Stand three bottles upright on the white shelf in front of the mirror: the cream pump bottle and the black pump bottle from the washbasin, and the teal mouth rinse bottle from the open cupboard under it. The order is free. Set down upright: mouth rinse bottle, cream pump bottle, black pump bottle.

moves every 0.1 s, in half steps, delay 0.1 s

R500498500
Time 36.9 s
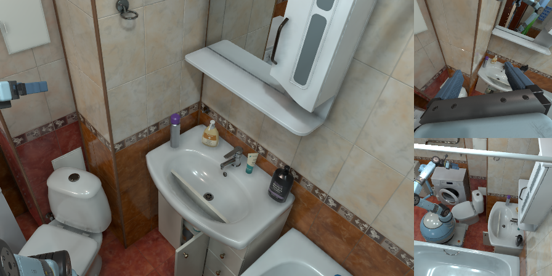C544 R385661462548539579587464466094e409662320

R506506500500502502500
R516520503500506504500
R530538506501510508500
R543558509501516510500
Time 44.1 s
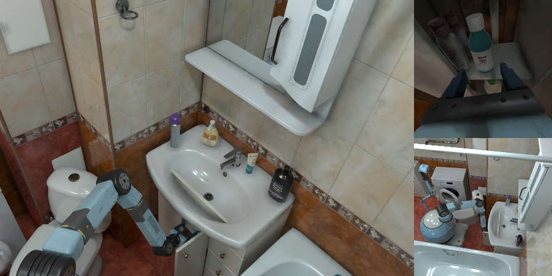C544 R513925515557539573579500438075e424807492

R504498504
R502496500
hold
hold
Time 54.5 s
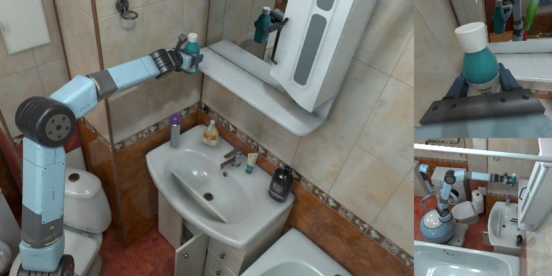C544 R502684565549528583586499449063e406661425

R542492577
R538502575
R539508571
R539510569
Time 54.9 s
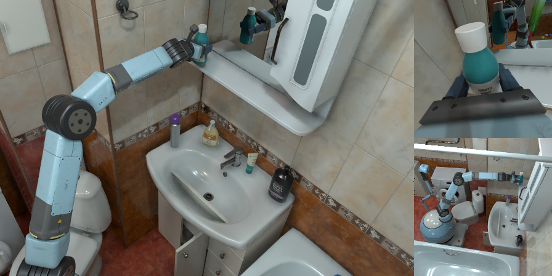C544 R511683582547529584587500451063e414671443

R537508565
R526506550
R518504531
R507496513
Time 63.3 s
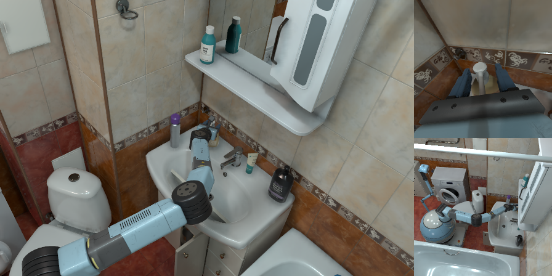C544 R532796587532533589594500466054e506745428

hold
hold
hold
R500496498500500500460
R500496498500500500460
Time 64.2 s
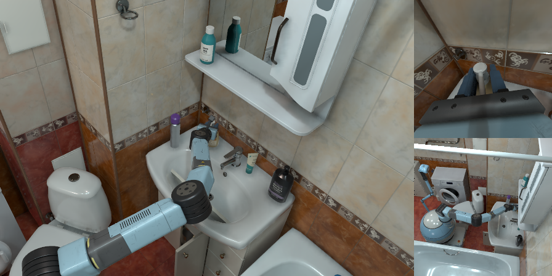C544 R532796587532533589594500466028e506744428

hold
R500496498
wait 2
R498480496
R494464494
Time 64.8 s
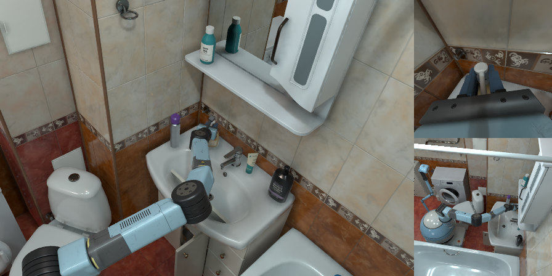C544 R532796587532533589594500466026e506745428

R483444483500502498500
R472440470500504500500
R456436451502506500500
R442438439500506500500e502446444
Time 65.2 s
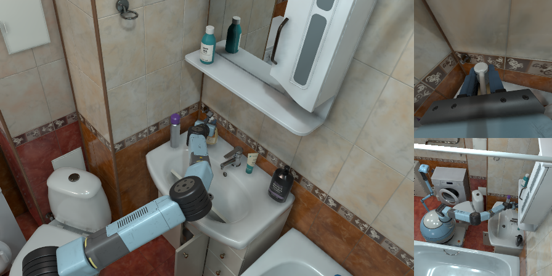C544 R528786582534533588593500464026e505736425

R439436431500508500500e498440442
R441432431500508500500
R445424434502510500500
R451418436502510500500
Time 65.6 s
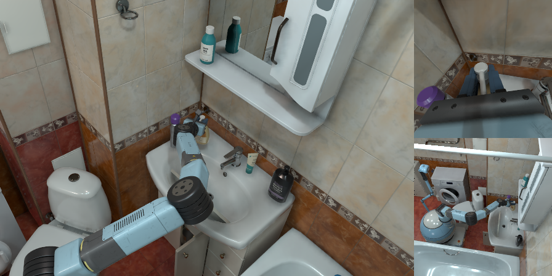C544 R516774568539533586591500459026e504722414

R458410441500510500500e465416455
R466404445500510498500
R471398454500512498500
R481394458500512500500e442414466
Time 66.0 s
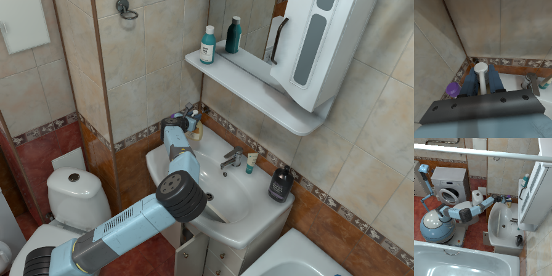C544 R508756556545533583588500452026e497705404

R489388465500512500500e440420467
R498388468502512500500
R500386476502512500500
R508386479500514500500e433436481
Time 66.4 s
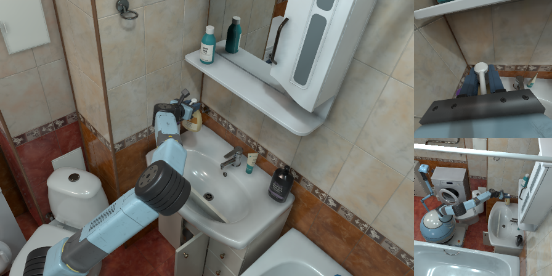C544 R506734549552533579583500445026e484688397

R509384483500512498500e439446483
R511386483500512498500e445454486
R511384487502510500500e451462490
R515384491502508500500e460472493
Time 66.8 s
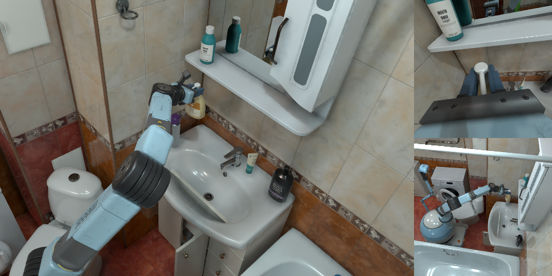C544 R508711546559533574578500438026e471675393

R518386495500506500500e472482500
R520386498500506498500e484490505
R522388504e495498512
R525390510e504506520
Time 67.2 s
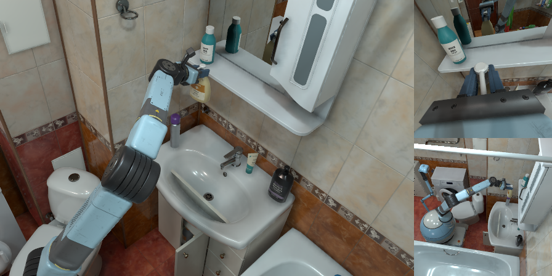C544 R513688545562533571575500434026e465671393

R533404521e515518535
R540422531
R547448546
R550470552
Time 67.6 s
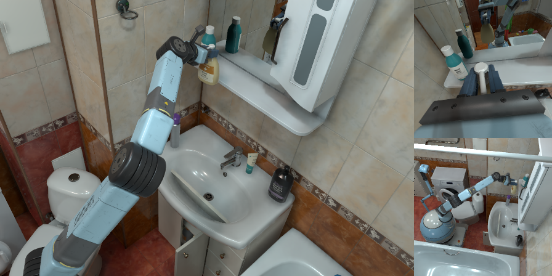C544 R520670551562533571575500434026e468674400

R554492558
R552504558e526552576
R550512556
R546514552
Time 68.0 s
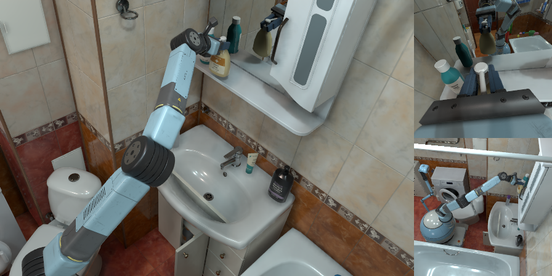C544 R531670563562533571575500434026e473684416

R533508541
R520504526
R509498511
R502496502
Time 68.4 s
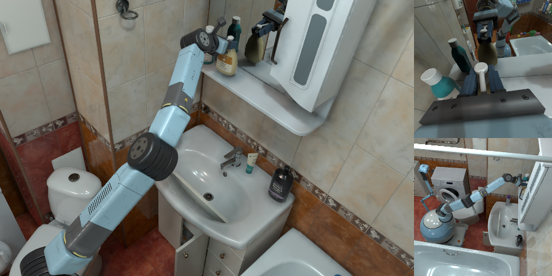C544 R538673571562533571575500434026e474692428

R500494498
hold
hold
hold
R498498498
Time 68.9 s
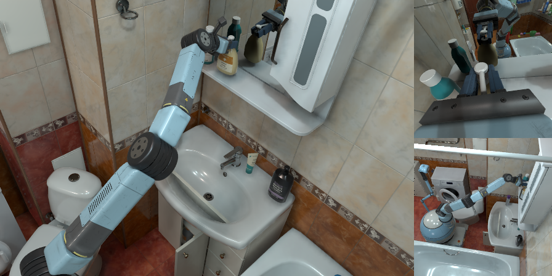C544 R538673571562533571575500434026e474692429

R498502498
R498504498
R498506498
R498506498
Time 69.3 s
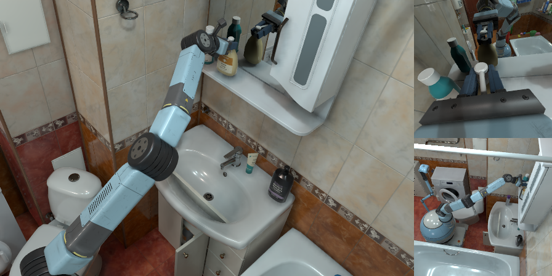C544 R538674571562533571575500434026e474692428

R498506500
R496504500
R498506498
R498506498
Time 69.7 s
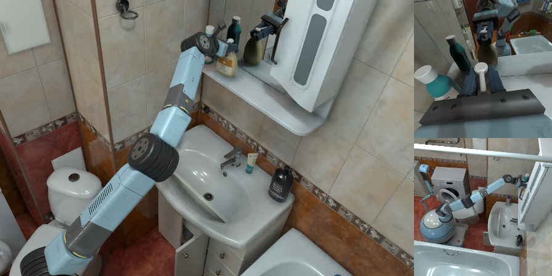C544 R538676571562533571575500434026e475692427

R498506498e510506495
R498496498e500500500
hold
hold
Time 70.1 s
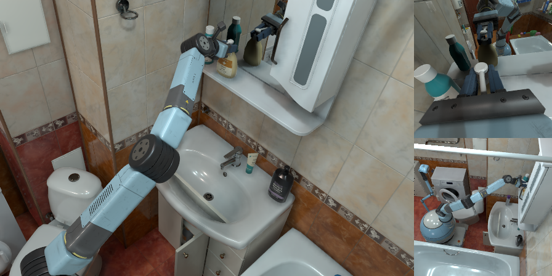C544 R538677571562533571575500434026e476692427

hold
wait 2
R498496500500500500522
hold
hold
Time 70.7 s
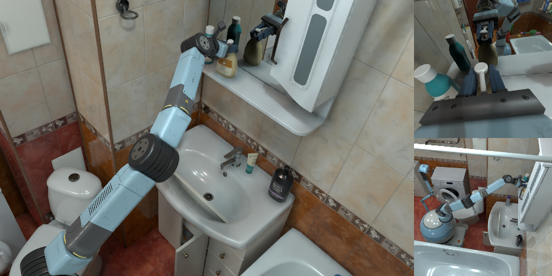C544 R538677571562533571575500434034e475692427

hold
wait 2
R496496496
R487496485
R474496468
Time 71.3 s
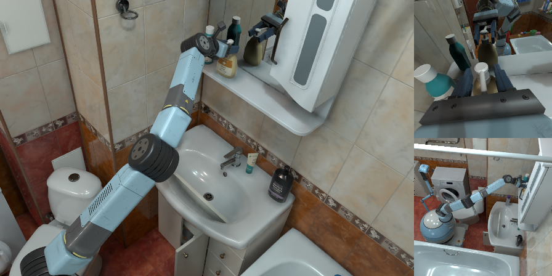C544 R538677571562533571575500434048e475692427

R458492449
R445496434e485444411
R442504417e478440396
R451520410500500500505e470440391
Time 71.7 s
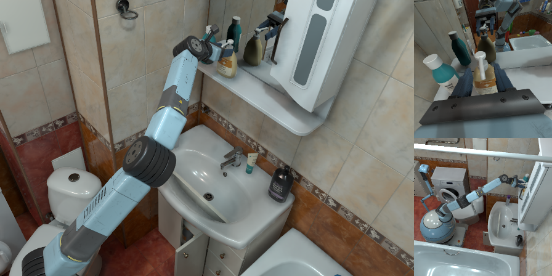C544 R530677562562532571575499434048e473683414

R471540410502502500500e468448399
R494560415502504500500e472462414
R520574423502504500500e483476431
R531578430502504498500e494488443
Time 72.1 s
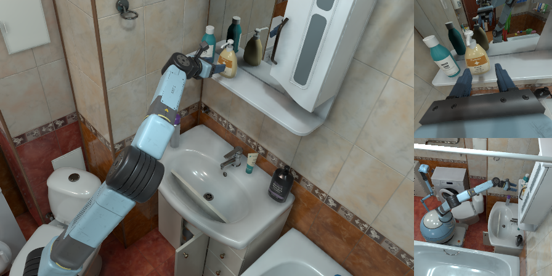C544 R524685543564531571574500433053e467672393

R539584433500504498500e504496452
R539584435500504498500e513504455
R541582435502506498500e523514456
R543582437502506498500e536524455
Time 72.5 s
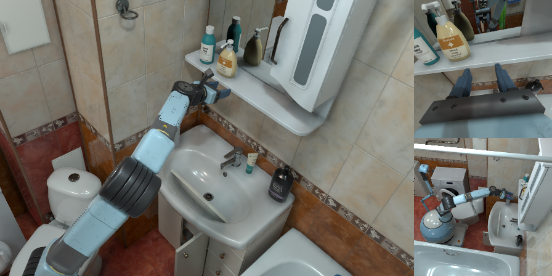C544 R532702529566529569572500431053e467671382

R545584439502504498500e547534455
R547584439502504498500e556542454
R550582444502504498500e560550454
R554582446502504498500e563558459
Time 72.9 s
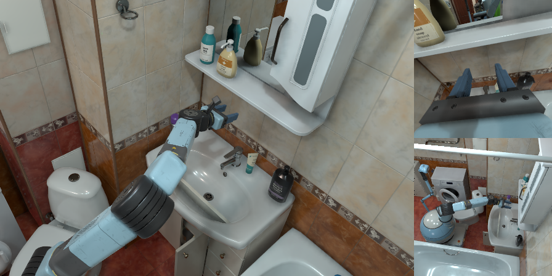C544 R541721517569527567570500428053e476677372

R558584450502504498500e565566461
R560582454502502498500
R565580457502502498500
R567580461502502498500
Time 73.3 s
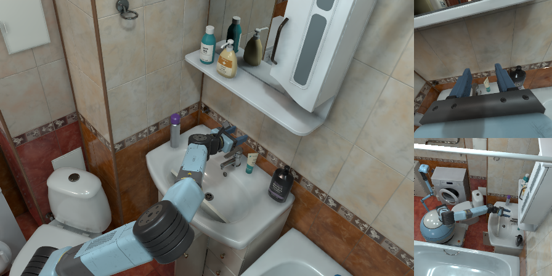C544 R553738506571525566568500427053e489690364

R569580465502500498500e561586468
R573580467502500498500e558592470
R577578470502500498500e554592476
R574574476e548588482
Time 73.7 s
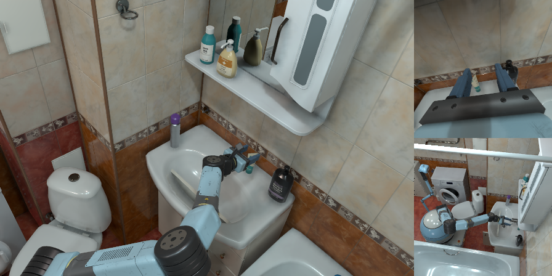C544 R568756499572523566568501426053e502707357

R574570478502500498500e541584485
R568564481e541594483
R565560483502500498500e544620473
R561556483e542640469
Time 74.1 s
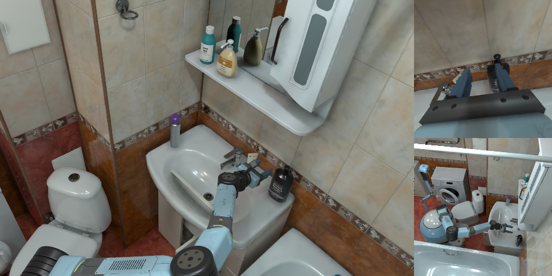C544 R583771495572522566568501426053e511726354

R549544486e530620474
R533528490500500498500e517582485
R516512495e509546493
R506504496e504522496
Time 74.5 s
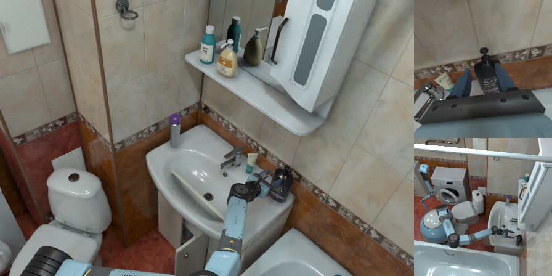C544 R594781492572521566568500426053e517749349

Re500508498
hold
hold
R508496507
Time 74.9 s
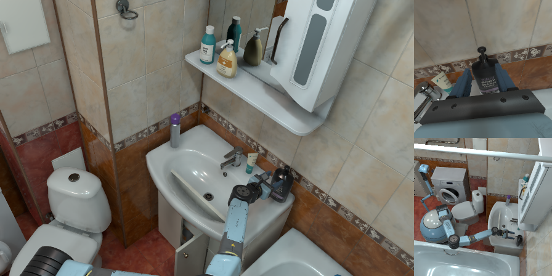C544 R595782492572521566568500426053e518751349

R519498515
R528498526
R534498531
R538496531
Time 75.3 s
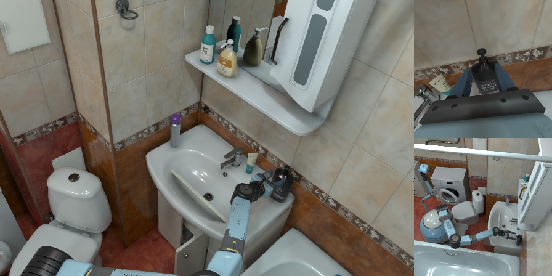C544 R599782495572521566568500427053e519751353

R538498531
R538498531
R536498531
R528496524
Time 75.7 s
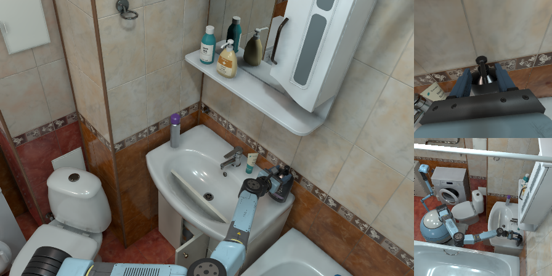C544 R607783502572521566568500427053e520752362

R519496515
R510496507
R504496502
hold
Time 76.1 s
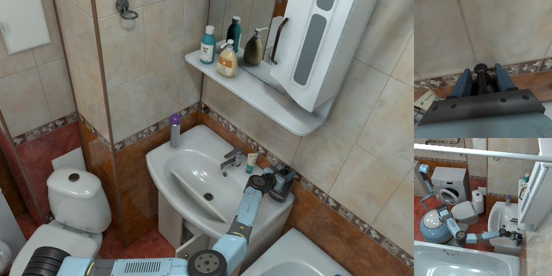C544 R611783506572521566568500426053e520752368

hold
hold
R498498500502500500460
R498498500500500500460
R498496498500500498460
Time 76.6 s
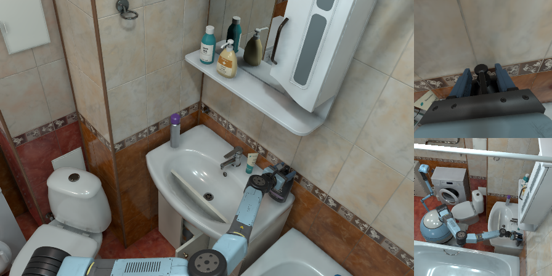C544 R611783506572520566568501426053e521752368

R498494500500500498460
R500498498500500500464
hold
hold
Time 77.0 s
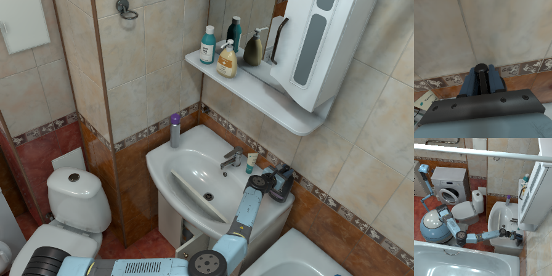C544 R611783506572520566568500426027e521753368

hold
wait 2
R496480498
R492462495e494476496
R479442488
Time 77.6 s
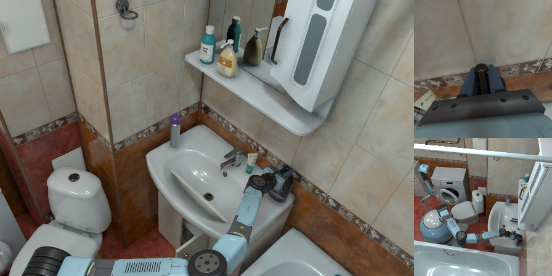C544 R611781506572521566568500426027e520752368

R466434477
R445430464502504498500
R427434452
R415434451502504500500e475446434
